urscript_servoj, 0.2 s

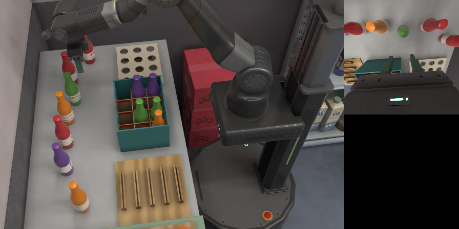R joints 11 48 61 0 70 -11, 651 -176 215, 0 0 -100, 0 -100 0, 46. Torso joints 473. Base. Camera 453 873 1238, -8 -60 -79, -99 14 0
servoj([0.1833, 0.8458, 1.0674, -0.0020, 1.2279, -0.1835])
rq_move(148)
set_torso([0.473])
set_base([0.000, 0.000, 0.0000])

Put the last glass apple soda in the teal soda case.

servoj([0.1852, 0.9488, 0.8923, -0.0020, 1.2946, -0.1859])
set_base([0.000, 0.000, -0.0001])
